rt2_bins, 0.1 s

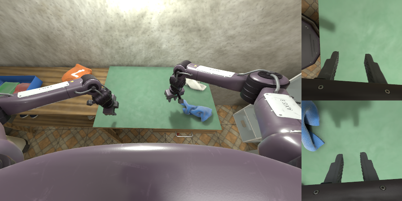R 513 -147 108, 5 -3 -100, -30 95 -4, 30. L 425 226 132, 14 0 -99, 99 -1 14, 46. Base. Head 0 60. Camera 123 1 778, 50 0 -87, 0 -100 0

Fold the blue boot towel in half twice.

0 131 123 126 128 128 114 186 128 128 128 128 128 128 149 128 128 128 128 128
